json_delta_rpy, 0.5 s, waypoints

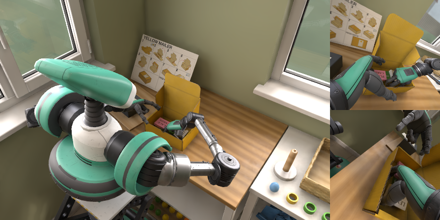R 436 -23 817, -3 0 -100, -6 100 0, 65, tips 16 6 125, 24 87 126, 6 86 124, -10 41 59, -21 40 53. L 417 93 941, 14 -86 -49, -98 -17 1, 96, tips 15 12 123, 24 -106 124, 6 -106 125, -10 -40 66, -21 -39 60. Base. Camera -333 -578 1886, 58 46 -67, 61 -79 -1

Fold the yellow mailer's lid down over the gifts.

{"right": {"position": {"x": -0.7, "y": -1.6, "z": -10.5}, "rotation": {"roll": -0.2, "pitch": 0.5, "yaw": 0.0}, "grip": 0.76, "thumb": {"thumb_x": 0.0, "thumb_y": -3.2, "thumb_z": 0.0}, "index": {"index_x": 0.0, "index_y": 3.0, "index_z": 0.0}, "middle": {"middle_x": 0.0, "middle_y": 5.0, "middle_z": 1.0}, "ring": {"ring_x": 0.1, "ring_y": 0.2, "ring_z": 4.9}, "little": {"little_x": -0.1, "little_y": -1.1, "little_z": 3.3}}, "left": {"position": {"x": 1.1, "y": 0.3, "z": -1.1}, "rotation": {"roll": 0.0, "pitch": 0.1, "yaw": 0.0}, "index": {"index_x": 0.1, "index_y": -0.1, "index_z": 0.0}, "middle": {"middle_x": -0.1, "middle_y": 0.2, "middle_z": 0.0}, "ring": {"ring_x": 0.0, "ring_y": 0.0, "ring_z": -0.6}, "little": {"little_x": 0.2, "little_y": 0.0, "little_z": -0.2}}, "base": {"forward": -0.1, "left": 0.0, "turn_left": 0.0}}
